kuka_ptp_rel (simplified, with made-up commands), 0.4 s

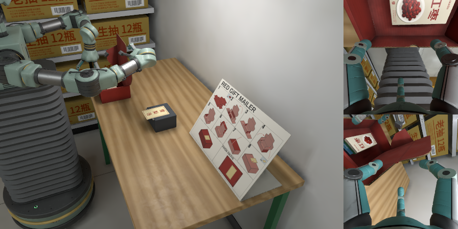R joints 86 41 -78 63 -58 89 133, 603 -144 241, -2 93 -37, 81 24 54, 89, tips 0 -53 147, 46 27 146, -45 26 146. L joints 95 19 -90 110 -113 108 -4, 395 24 111, -12 0 -99, 49 -87 -6, 137, tips 0 76 147, 66 -38 147, -66 -38 147. Torso joints 310. Base. Camera 258 -1447 828, 33 75 -58, 92 -40 0

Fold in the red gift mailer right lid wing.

R: PTP_REL {A1 0.04, A2 -0.28, A3 0.07, A4 0.38, A5 -0.06, A6 -0.78, A7 0.42}
R: GRIP(87.8)
R: SET_middle({middle_x 1.4, middle_y -1.1, middle_z 0.0})
L: PTP_REL {A1 -4.57, A2 0.17, A3 -2.87, A4 0.27, A5 -3.81, A6 -3.60, A7 1.55}
L: GRIP(136.5)
